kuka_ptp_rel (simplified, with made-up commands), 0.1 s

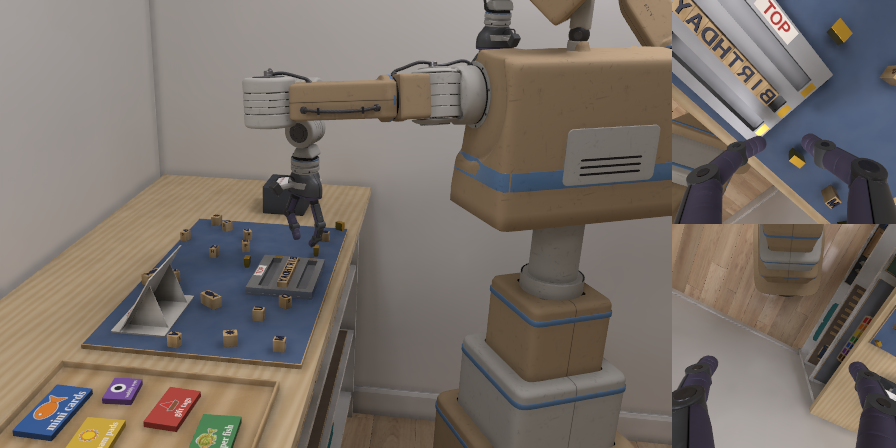R joints 149 -13 -119 77 -60 64 92, 347 -12 351, 0 0 -100, 0 100 0, 126, tips 0 -74 146, 0 74 147. L joints 77 85 -83 125 -85 -5 -26, 248 461 69, 1 0 -100, 91 42 0, 34, tips 0 26 146, 0 -25 146. Torso joints 493. Base. Camera -1132 835 629, 89 -29 -35, -30 -95 2

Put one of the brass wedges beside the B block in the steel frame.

R: PTP_REL {A1 0.32, A2 -0.03, A3 -0.44, A4 0.10, A5 0.82, A6 0.36, A7 0.43}
L: PTP_REL {A1 6.88, A2 -2.28, A3 -7.97, A4 -0.67, A5 1.24, A6 -0.22, A7 -7.61}
L: GRIP(34.5)
